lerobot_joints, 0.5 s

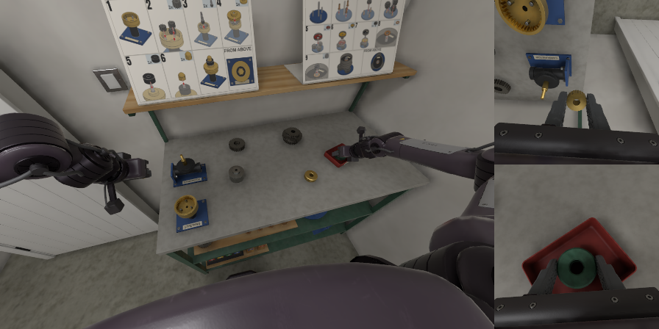R joints 85 70 -123 67 -19 2 -72, 582 -596 882, 57 -13 -81, -22 -98 0, 56. L joints 121 65 -117 129 -69 -17 150, 488 243 1080, 52 1 -85, 1 100 2, 28. Torso joints 793. Base. Head -12 51. Camera 130 -17 1498, 61 -13 -78, -21 -98 0
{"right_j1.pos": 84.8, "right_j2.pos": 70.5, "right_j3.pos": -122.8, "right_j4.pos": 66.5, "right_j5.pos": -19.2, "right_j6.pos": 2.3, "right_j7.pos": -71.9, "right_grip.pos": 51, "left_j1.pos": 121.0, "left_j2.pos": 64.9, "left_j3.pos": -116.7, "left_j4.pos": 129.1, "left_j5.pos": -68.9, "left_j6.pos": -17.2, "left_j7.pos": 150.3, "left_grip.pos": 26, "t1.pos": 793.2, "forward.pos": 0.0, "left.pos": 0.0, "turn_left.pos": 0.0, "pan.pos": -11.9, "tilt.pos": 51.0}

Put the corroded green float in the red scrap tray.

{"right_j1.pos": 86.4, "right_j2.pos": 72.1, "right_j3.pos": -122.5, "right_j4.pos": 68.5, "right_j5.pos": -20.7, "right_j6.pos": 1.7, "right_j7.pos": -72.8, "right_grip.pos": 65, "left_j1.pos": 121.1, "left_j2.pos": 65.0, "left_j3.pos": -116.7, "left_j4.pos": 129.2, "left_j5.pos": -69.0, "left_j6.pos": -17.2, "left_j7.pos": 150.3, "left_grip.pos": 15, "t1.pos": 793.3, "forward.pos": 0.0, "left.pos": 0.1, "turn_left.pos": 0.0, "pan.pos": -11.9, "tilt.pos": 51.0}
